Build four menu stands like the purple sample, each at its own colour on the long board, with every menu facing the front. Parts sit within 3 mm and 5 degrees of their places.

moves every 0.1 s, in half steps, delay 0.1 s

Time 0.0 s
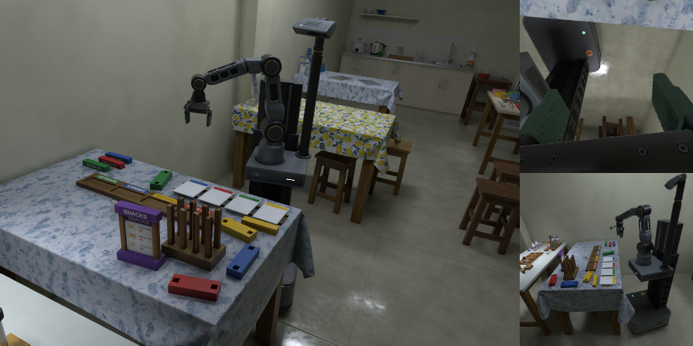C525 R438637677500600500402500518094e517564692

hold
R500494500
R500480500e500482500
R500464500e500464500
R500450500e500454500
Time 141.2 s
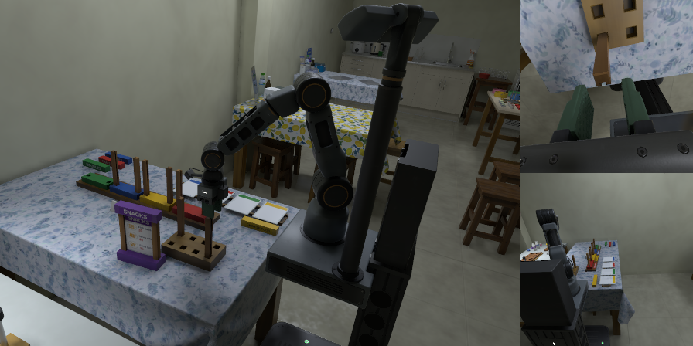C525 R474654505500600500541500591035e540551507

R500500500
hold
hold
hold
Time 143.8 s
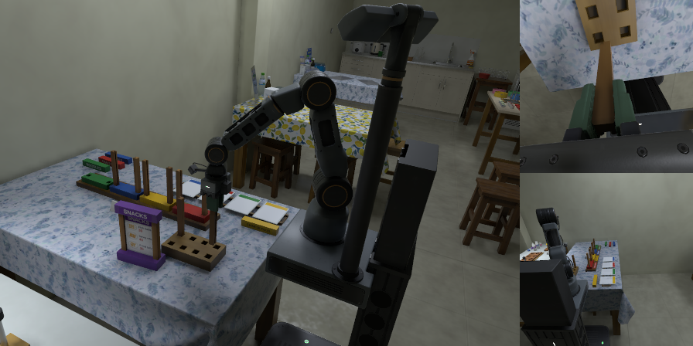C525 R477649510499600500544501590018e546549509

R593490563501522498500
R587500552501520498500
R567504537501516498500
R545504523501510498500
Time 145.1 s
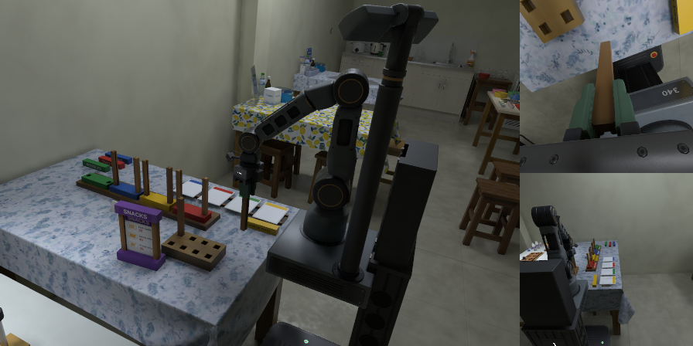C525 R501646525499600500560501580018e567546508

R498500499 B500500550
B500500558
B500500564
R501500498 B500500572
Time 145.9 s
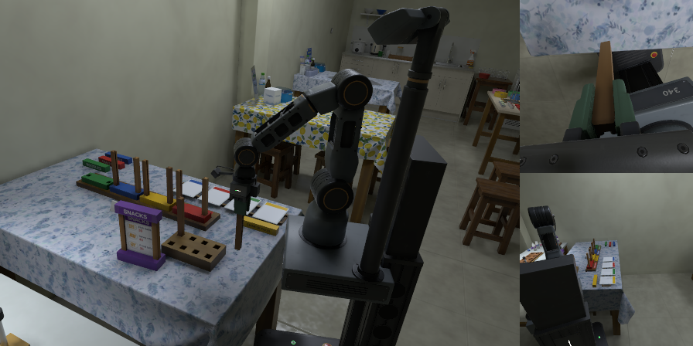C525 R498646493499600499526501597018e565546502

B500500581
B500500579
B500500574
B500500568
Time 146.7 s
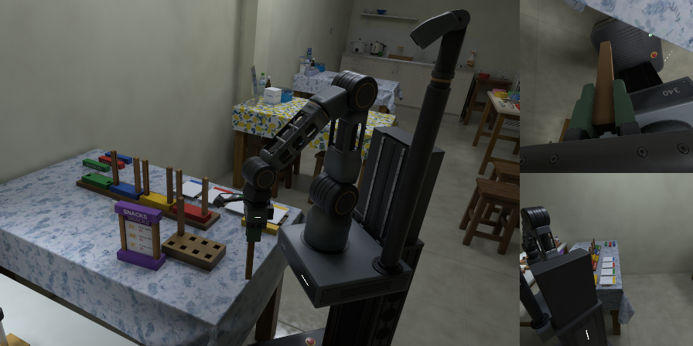C525 R507646462500600499487501599018e566546497

R499500503 B500500520
B500500509
B498500505
B494500508
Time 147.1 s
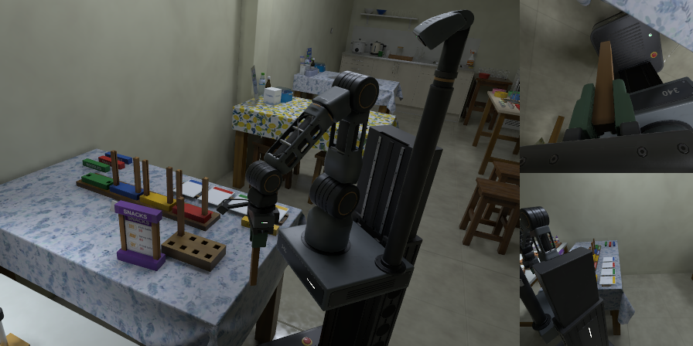C525 R510646458500600499481501598018e567546496

R500498500 B489500516
B484500525
B479499532
B474499539
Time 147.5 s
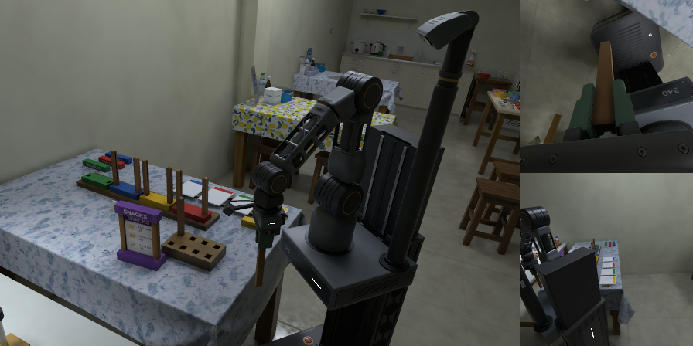C525 R515646457500600499477501597018e570546497

B470499544
R502500500 B466498550
B463498558
B459497563
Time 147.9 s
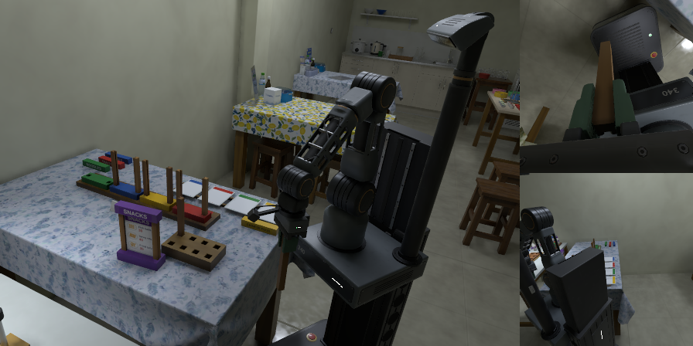C525 R533646454500600499465501594018e582546502

B456497565
B452497571
B450497574
B447496579
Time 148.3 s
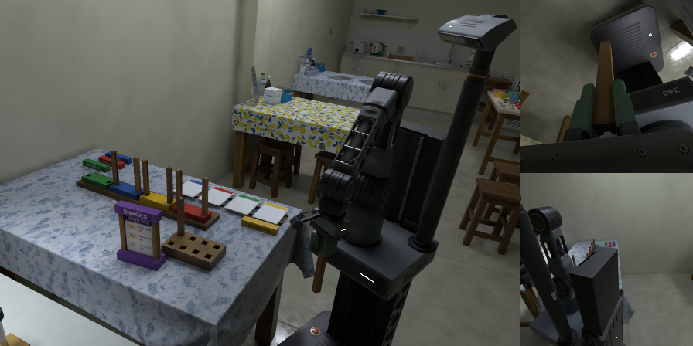C525 R559646455500600499447501585018e598546511

B445496582
B444495583
B443495585
B443495586
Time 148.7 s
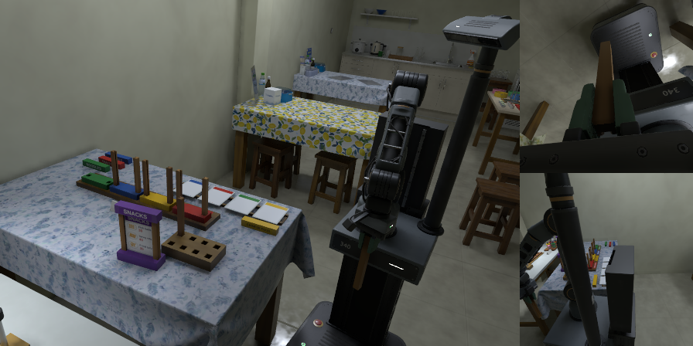C525 R591646462500600499429501570018e616546526

R500500500 B443495584
B442495585
B442495585
B443495584
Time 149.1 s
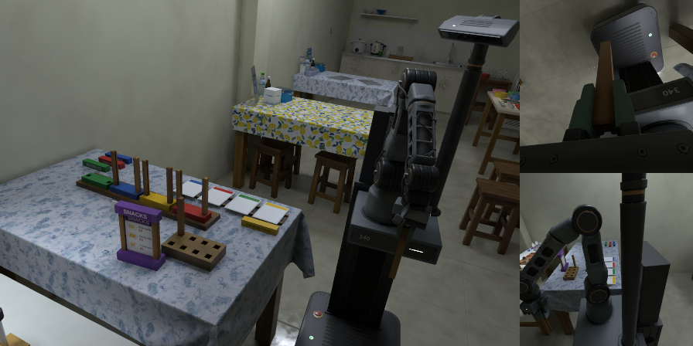C525 R622646478500600499413501550018e629546546

B446495581
B447496577
B449496574
B452496572
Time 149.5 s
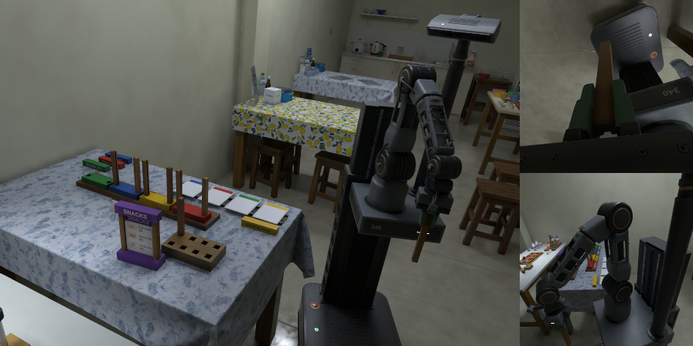C525 R646646501500600499404501527018e637546569

B456496568
B458497562
B461497555
B465497550
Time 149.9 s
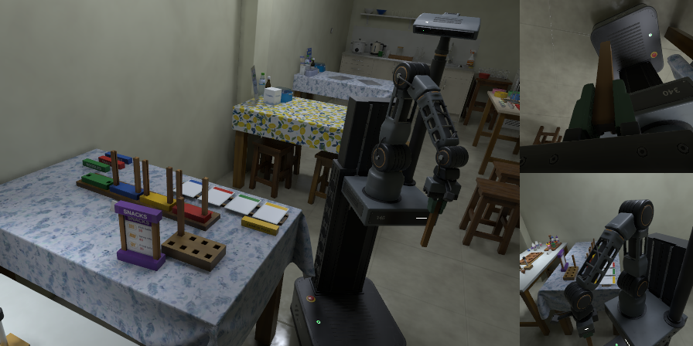C525 R662646524501600500400501507018e640546588

R499500498 B469498544
B474498536
B478498528
R498500496 B483499523
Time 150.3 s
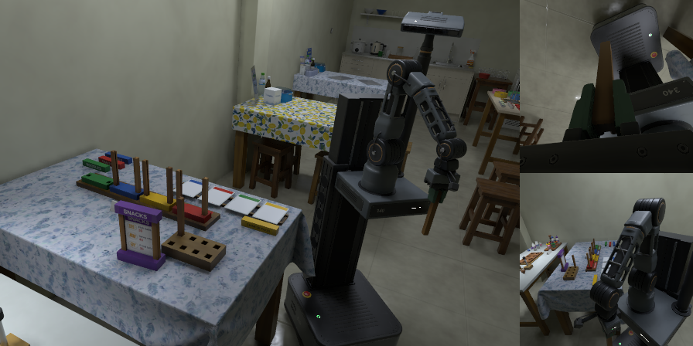C525 R670646541501600499400501493018e639546602

B488499516
B493499509
hold
hold
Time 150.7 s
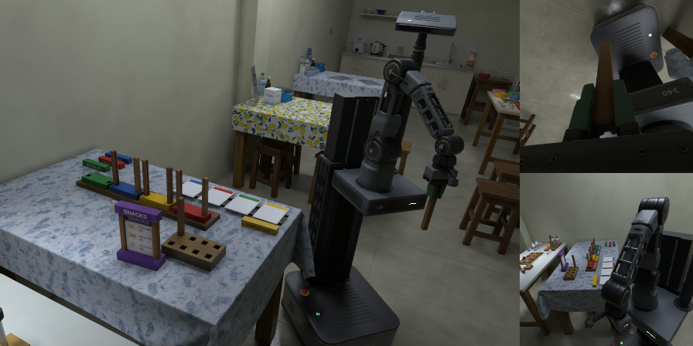C525 R672646548501600500401501488018e638546607

hold
hold
hold
B499500500
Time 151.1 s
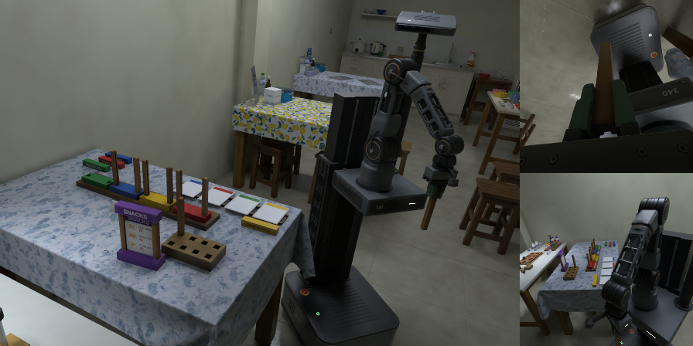C525 R672646548501600500401501488018e638546608

B495500503
B489500510
B480500518
B472500523
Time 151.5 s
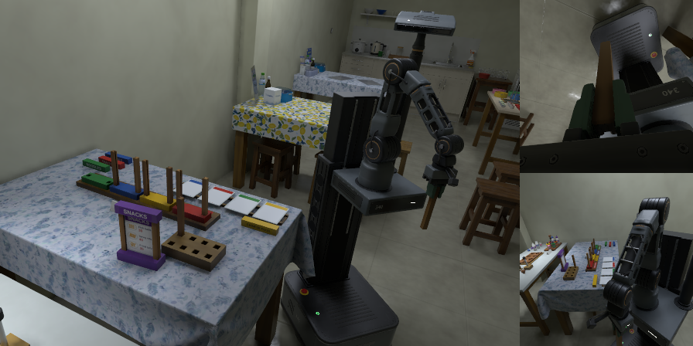C525 R673646551501600500401501486018e637546610

B464499527
B458499534
B451499541
R501500502 B445499546
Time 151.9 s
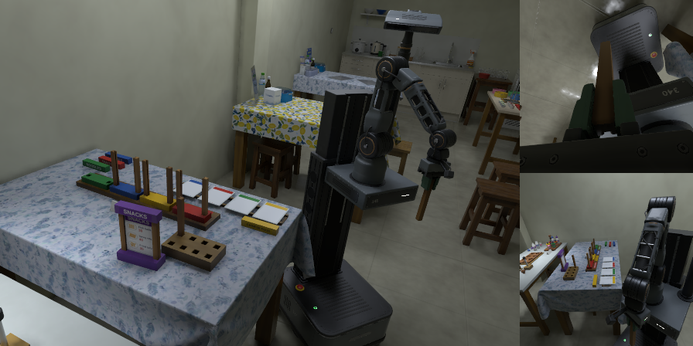C525 R674646571501600500403501475018e631546628

B441498553
B437497559
B431497565
B430497565
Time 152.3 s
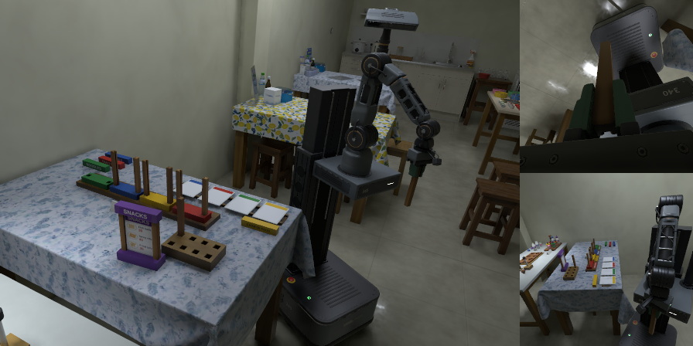C525 R672646598501600500408501461018e623546646

B427496569
B426495572
B426495570
B427496567
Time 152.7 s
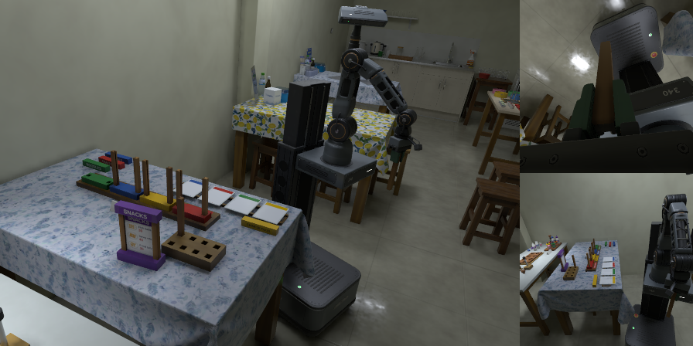C525 R663646634501600500417501444018e606546671

B429496565
B432496565
B434496564
B439496558
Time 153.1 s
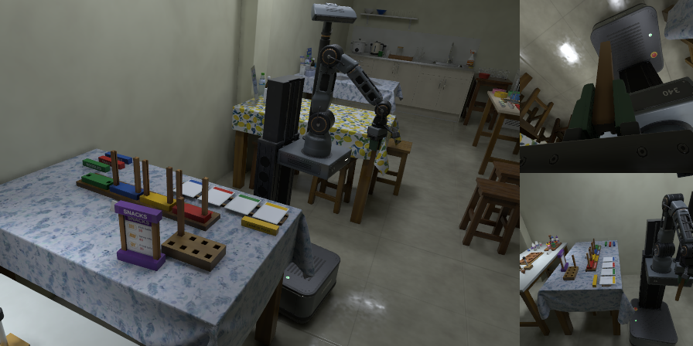C525 R645646671501600500431501427018e579546696

B443497553
B450497547
B456498540
B463498534
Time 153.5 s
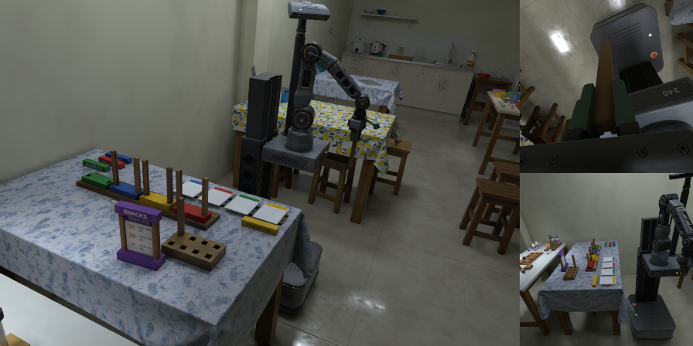C525 R630646691501600500442501418018e564546705

B470499526
B478499519
R501500498 B486499510
R502500497
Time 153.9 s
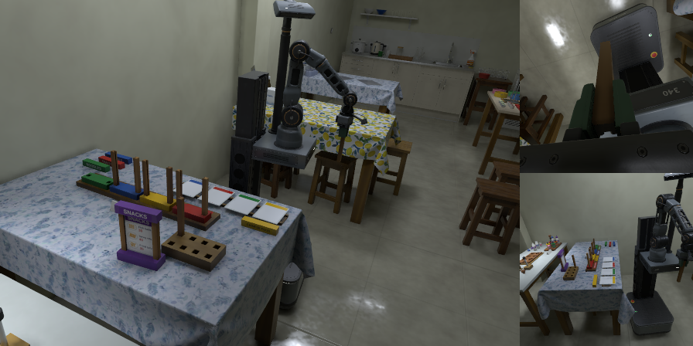C525 R619646703501600500449501414018e552546711

B496499501
B490499500
B481499499
B473499495
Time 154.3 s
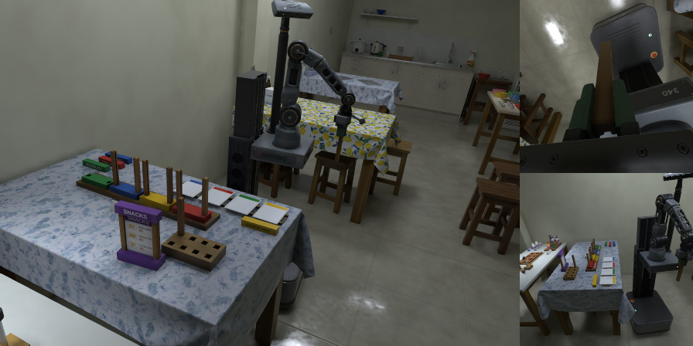C525 R617646704500600501450501413018e549546712

B465500490
B458500487
B452501485
B446501485
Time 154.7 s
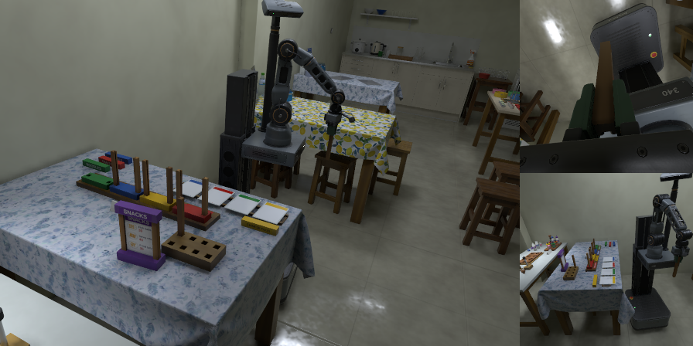C525 R601646709501600500450501414018e531546718

B440501483
B435502485
B432502484
B428502485
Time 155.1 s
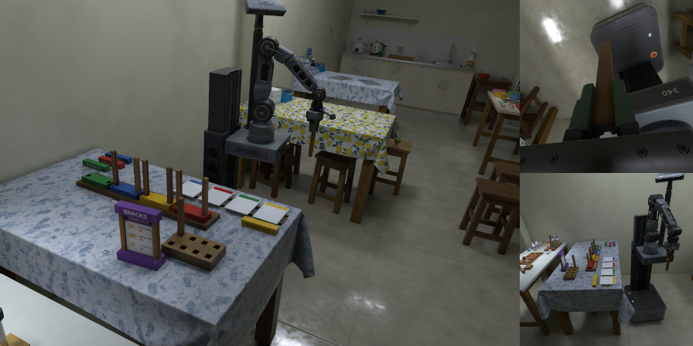C525 R580646714501600500447501415018e513546724

B426502487
B426502486
B425502487
B426502489
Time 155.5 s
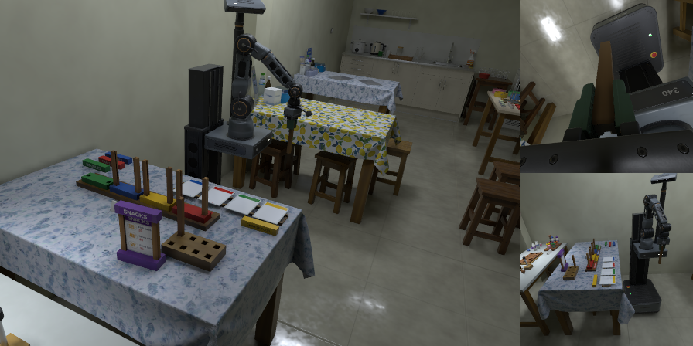C525 R551646721501600500444501417018e484546735

B428502490
B431502491
B436502492
B441501494
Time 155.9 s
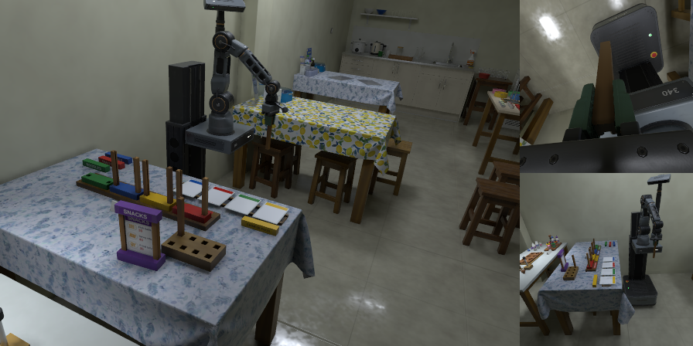C525 R522646730501600500441501419018e456546746

B446501494
B453501494
B459501494
B466501497
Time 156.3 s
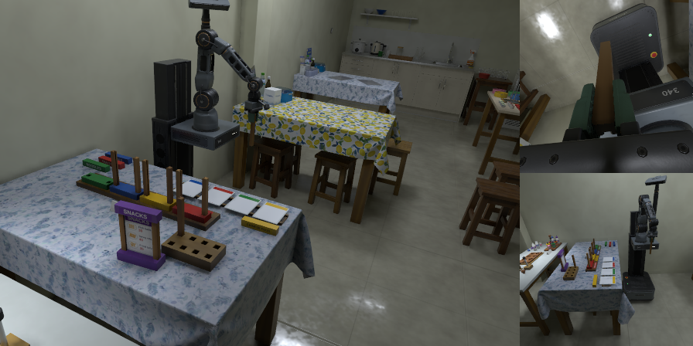C525 R499646739501600500439501421018e431546757

B474501498
B482501499
B490501500
hold
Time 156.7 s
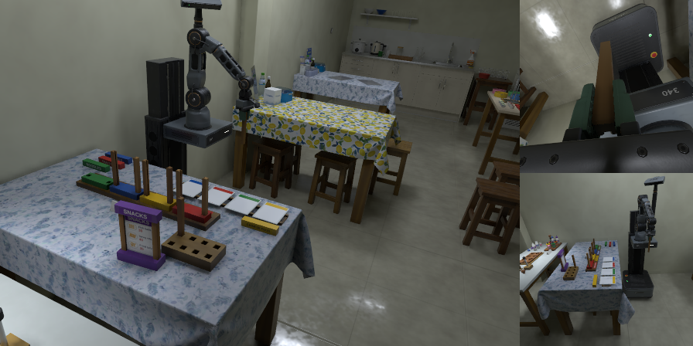C525 R490646743501600500438501421018e424546760

hold
hold
hold
B500500499
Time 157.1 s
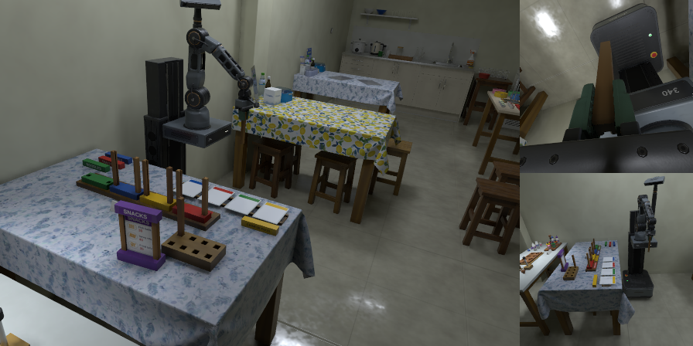C525 R490646743501600500438501421018e424546761

B501500494
B502500484
B503500470
R501500498 B504500457
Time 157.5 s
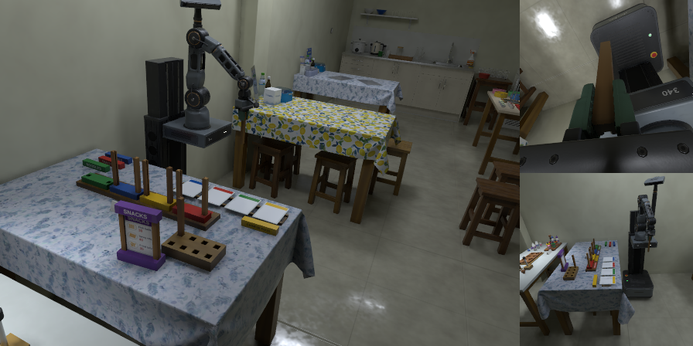C525 R490646742501600500437501422018e424546760

B505500447
B506500438
B507500431
B508499424
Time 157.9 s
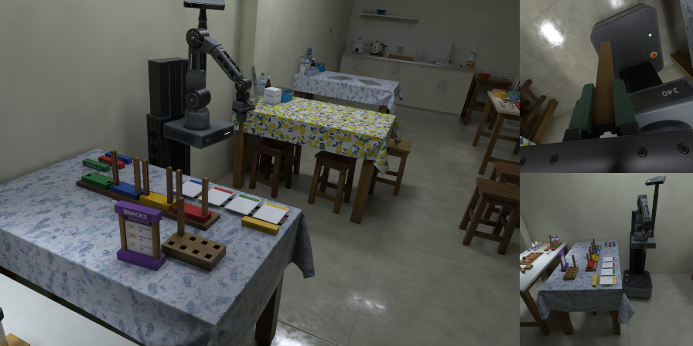C525 R487646730501600500427501432018e425546758

R498500498 B508499420
B509499417
B509499418
B509499419
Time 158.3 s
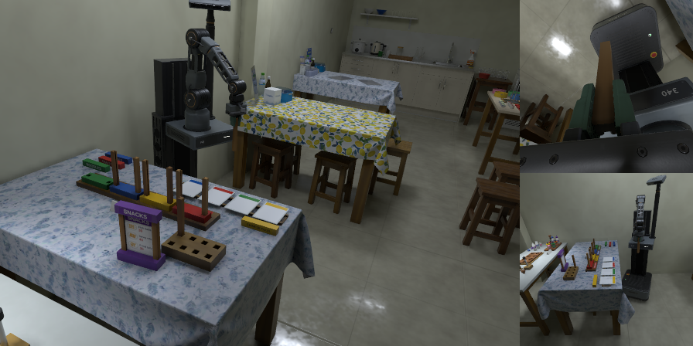C525 R479646712501600500414501450018e425546753

B508499422
B508499428
B507500434
B506500444
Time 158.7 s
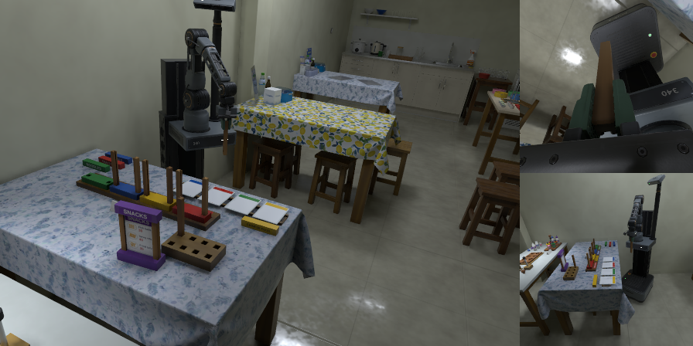C525 R467646695501600500404501473018e424546748

B505500453
R501500502 B504500465
R503500501 B502500477
B501500490
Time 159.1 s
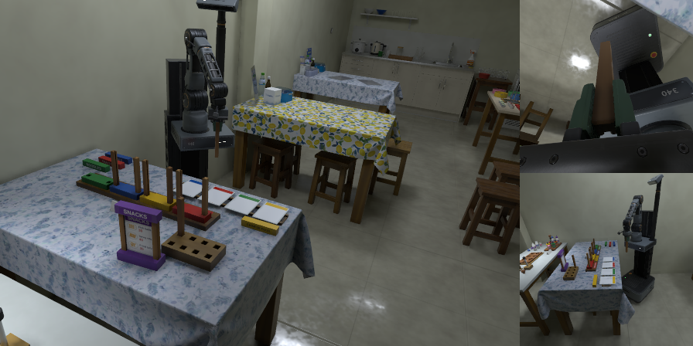C525 R459646688501600500401501484018e423546746

hold
hold
R485500495500506500500 B500500500
R468500489500514500500
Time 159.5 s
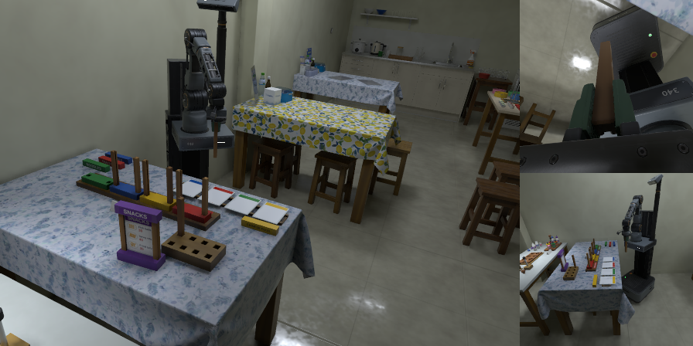C525 R458646687501600500401501486018e423546746

R443502480500526500500
R424502472500536500500
R412502468500540500500
R408502469501540502500
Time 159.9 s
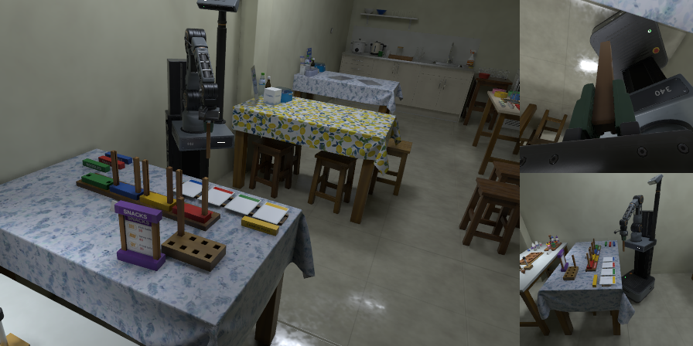C525 R448646683501600500400501503018e423546746

R408502469501540502500
R410502469499542503500
R410504469499542503500
R410504469501540502500
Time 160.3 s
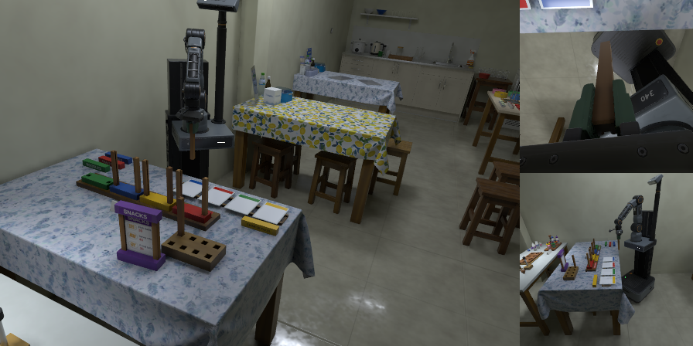C525 R429647677501600500405501532018e423546744

R410504469501540502500
R410504469501542502500
R410504469500542500500
R410502469500542500500
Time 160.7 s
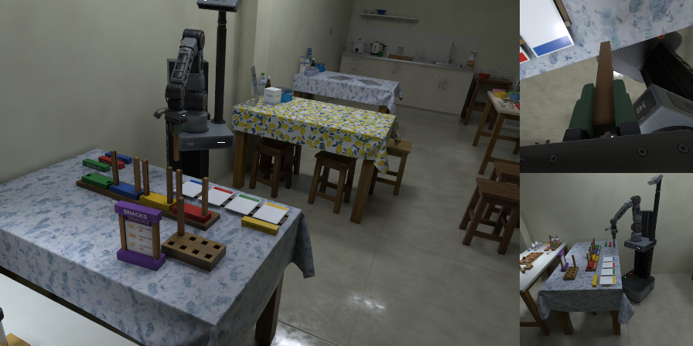C525 R411648670501600500419501558018e422547736

R410504467499540503500
R410504467499540503500
R410504469501540502500
R410504469501542502500
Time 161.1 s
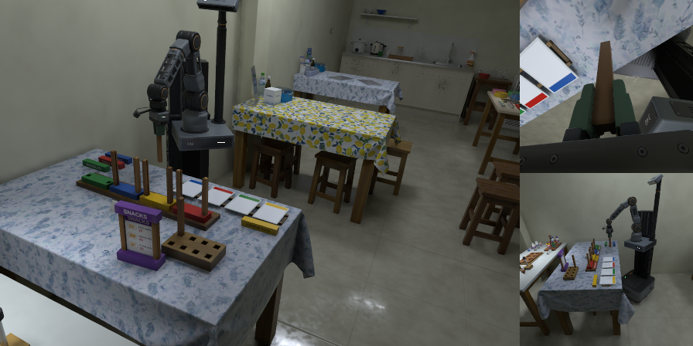C525 R392648663501600499439501579018e416549727

R410506469501542502500
R410506469500542500500
R410506469500540500500
R412504468501540502500
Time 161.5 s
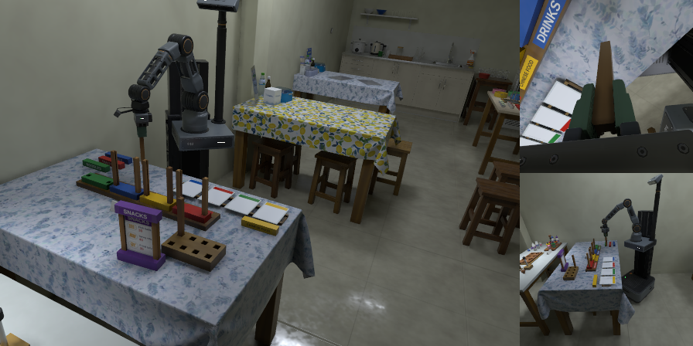C525 R374649657501600500465500594018e408553718

R413506470501540502500
R413506470498540501500
R410506469498542501500
R412506468501540502500
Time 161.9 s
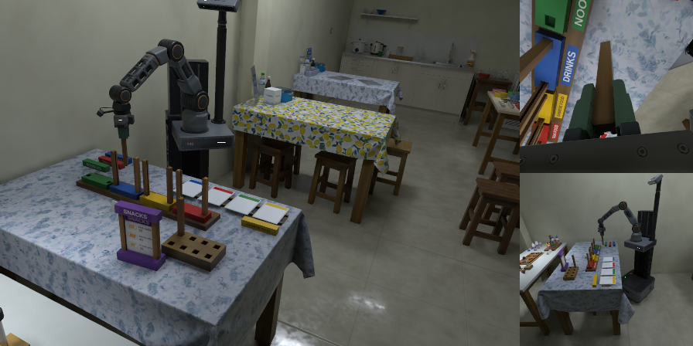C525 R355650650501600500494500600018e398560710

R415508469501540502500
R415510469500540500500
R418512472500538500500
R425514474501534502500
